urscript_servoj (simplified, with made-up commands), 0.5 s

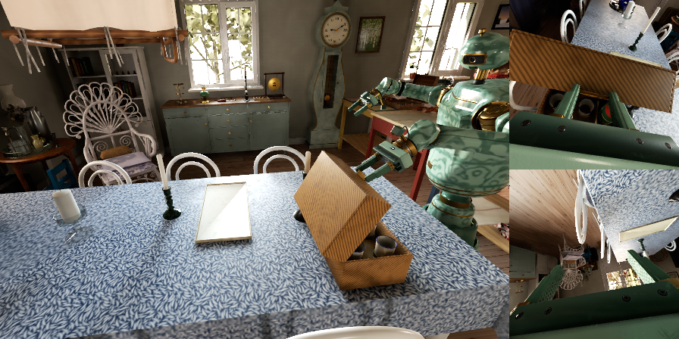R joints 100 56 -80 128 80 -86 -94, 532 -179 359, 74 20 -64, -27 96 -1, 109. L joints 68 95 -60 115 62 -63 80, 514 551 327, 75 35 -56, 43 -90 1, 50. Torso joints 314. Base. Camera 613 1296 683, 30 -84 -44, -95 -32 -3
right: servoj([1.7469, 0.9788, -1.3910, 2.2380, 1.4044, -1.4923, -1.6461])
right: rq_move(1)
left: servoj([1.1840, 1.6508, -1.0401, 2.0060, 1.0849, -1.1077, 1.3976])
left: rq_move(139)
set_torso([0.314])
set_base([0.000, 0.000, 0.0000])

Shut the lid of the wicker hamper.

left: servoj([1.1504, 1.7228, -1.0916, 2.1114, 0.9825, -1.0661, 1.5143])
left: rq_move(147)
set_base([0.000, 0.000, -0.0003])
